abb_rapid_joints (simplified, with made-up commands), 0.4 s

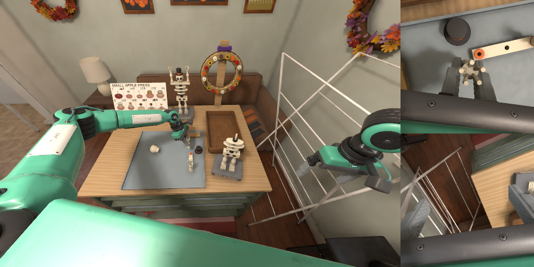R joints -23 123 19 136 107 -64 54, 389 -324 345, 0 0 -100, 0 100 0, 110. L joints 76 40 -102 80 -74 56 -67, 632 187 100, -6 -41 -91, -99 15 0, 18. Torso joints 730. Base. Head 11 47. Camera 133 15 746, 67 13 -73, 19 -98 0
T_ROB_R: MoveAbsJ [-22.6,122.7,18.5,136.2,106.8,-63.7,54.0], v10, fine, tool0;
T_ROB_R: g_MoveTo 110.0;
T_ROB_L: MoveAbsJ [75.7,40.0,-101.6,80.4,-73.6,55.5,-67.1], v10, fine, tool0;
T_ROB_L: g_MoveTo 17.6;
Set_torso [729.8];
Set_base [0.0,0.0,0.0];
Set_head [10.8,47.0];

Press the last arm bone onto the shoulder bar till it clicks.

T_ROB_R: MoveAbsJ [-22.7,122.7,18.5,136.2,106.8,-63.6,54.0], v10, fine, tool0;
T_ROB_L: MoveAbsJ [75.6,39.4,-101.6,80.4,-72.5,58.5,-74.4], v40, fine, tool0;
T_ROB_L: g_MoveTo 8.5;
Set_head [10.7,47.0];
